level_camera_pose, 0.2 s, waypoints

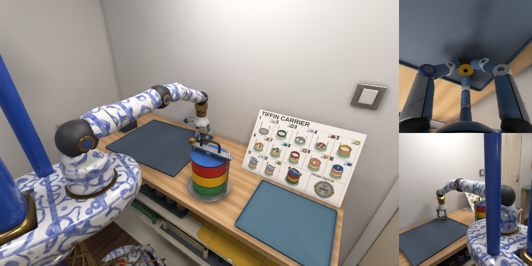R 11 627 1039, 0 100 0, 54 0 84, 24, tips 0 -20 146, 17 9 146, -18 11 146. Base. Camera 648, 0 50 87, 100 0 0
R503657510500600500554500584024t500500500i500500500m500500500 B500500500

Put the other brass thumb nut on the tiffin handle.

R503651509500600500554500584009t500506498i493496497m508495496
